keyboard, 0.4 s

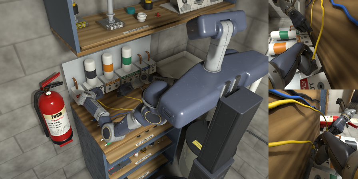R -90 1004 1139, -52 68 52, -70 1 -71, 1, tips 17 35 106, 18 59 108, 6 44 63, -10 42 56, -22 41 51. L -256 968 1059, -41 68 60, -83 0 -56, 3, tips 18 -33 107, 19 -57 108, 6 -46 62, -10 -44 56, -22 -42 51. Base. Camera 1040, 1 65 76, 100 -1 0

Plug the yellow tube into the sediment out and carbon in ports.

R> a5 r28 w12 e10 x1 thumb -1 -3 2 index -1 2 2 middle 0 1 -1 ring 0 2 0 little -1 1 -1 L> x3
